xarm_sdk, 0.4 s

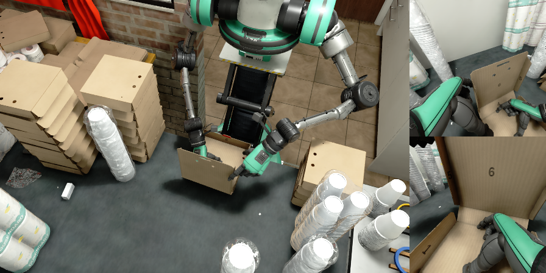R 480 -4 14, 0 62 -78, 100 2 1, 61, tips 15 -10 122, 17 89 127, 6 44 74, -10 40 66, -21 39 60. L 515 88 201, -8 -50 -86, -99 15 0, 72, tips 15 12 123, 15 -106 123, 7 -43 74, -10 -40 66, -21 -39 59. Base. Camera 1053 184 1192, -51 -21 -83, -35 94 -2
right.set_servo_cartesian([480.3, -3.8, 14.4, 179.0, -38.5, 91.6])
right.set_gripper_position(543)
right.move_thumb(15.1, -9.9, 122.3)
right.move_index(16.6, 89.2, 127.2)
right.move_middle(6.2, 43.6, 74.2)
right.move_ring(-9.8, 40.1, 66.3)
right.move_little(-21.2, 39.0, 59.7)
left.set_servo_cartesian([515.1, 88.2, 201.3, 179.9, -30.3, -98.7])
left.set_gripper_position(635)
left.move_thumb(15.0, 12.2, 122.9)
left.move_index(15.5, -105.6, 123.3)
left.move_middle(6.5, -43.4, 74.2)
left.move_ring(-10.0, -40.3, 65.7)
left.move_little(-21.0, -39.0, 59.3)
base.move(0.0, 0.0, 0.0)

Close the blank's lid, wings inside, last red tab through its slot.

right.set_servo_cartesian([509.2, -3.3, 3.1, 180.7, -37.7, 90.5])
right.set_gripper_position(564)
right.move_thumb(11.5, -7.5, 122.1)
right.move_index(11.4, 99.4, 124.3)
right.move_middle(6.2, 43.5, 74.1)
right.move_ring(-9.9, 40.5, 65.8)
right.move_little(-20.8, 39.0, 59.3)
left.set_servo_cartesian([519.4, 88.7, 197.4, 179.7, -30.4, -98.7])
left.set_gripper_position(631)
left.move_thumb(15.0, 12.3, 122.9)
left.move_index(14.8, -105.4, 123.5)
left.move_middle(6.5, -43.4, 74.3)
left.move_little(-21.3, -38.9, 58.6)
base.move(0.1, -0.1, 0.0)
